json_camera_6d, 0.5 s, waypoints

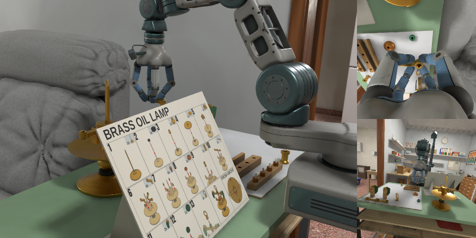R -79 -68 1362, -5 96 27, -18 -28 94, 21, tips 0 -19 156, 20 0 157, 0 21 156, -20 0 156. Base. Camera 498, 4 -96 -26
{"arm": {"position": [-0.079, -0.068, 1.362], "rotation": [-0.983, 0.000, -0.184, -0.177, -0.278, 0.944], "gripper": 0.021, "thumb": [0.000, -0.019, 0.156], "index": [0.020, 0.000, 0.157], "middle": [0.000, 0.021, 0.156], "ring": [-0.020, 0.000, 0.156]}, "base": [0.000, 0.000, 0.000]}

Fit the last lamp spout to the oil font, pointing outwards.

{"arm": {"position": [-0.213, -0.062, 1.251], "rotation": [-0.984, -0.016, -0.179, -0.167, -0.292, 0.942], "gripper": 0.006, "thumb": [0.000, -0.010, 0.152], "index": [0.005, -0.001, 0.150], "middle": [-0.001, 0.007, 0.149], "ring": [-0.005, -0.001, 0.149]}, "base": [0.000, 0.000, 0.000]}
